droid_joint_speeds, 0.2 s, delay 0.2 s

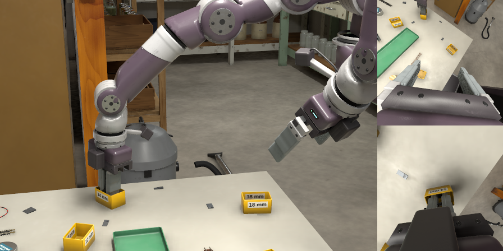R joints 10 88 10 35 -3 44 -35, 600 -295 19, 5 -5 -100, 45 -89 7, 13. L joints -3 7 49 121 107 40 9, 326 38 228, 19 -62 -76, -93 -35 5, 94. Torso joints 846. Base. Camera 772 844 572, -28 -90 -33, -95 30 -1

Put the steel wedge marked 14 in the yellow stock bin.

[0.00, 0.00, 0.00, 0.00, 0.00, 0.00, 0.00, 0.70, 0.00, 0.00, 0.00, 0.00, 0.00, 0.00, 0.00, 0.00, 0.000, 0.000, 0.000, 0.00]
